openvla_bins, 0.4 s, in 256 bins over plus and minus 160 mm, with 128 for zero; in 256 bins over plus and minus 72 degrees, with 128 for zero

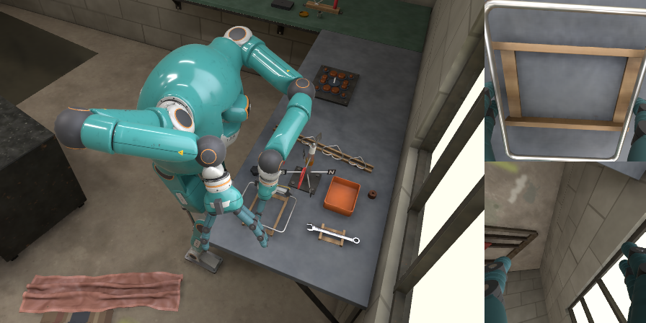R -19 192 896, 22 92 34, 96 -14 -24, 126, tips 0 -75 146, 12 74 147, -12 74 147. L 78 152 1268, -2 65 76, -40 69 -60, 126, tips 0 84 140, 12 -83 141, -12 -83 141. Base. Camera 1075, 2 -66 -75

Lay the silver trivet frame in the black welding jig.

128 128 128 128 128 128 255 128 128 128 128 128 128 128 128 128 112 110 138 128 128 128 255 128 128 128 128 128 128 128 128 128 128 128 128
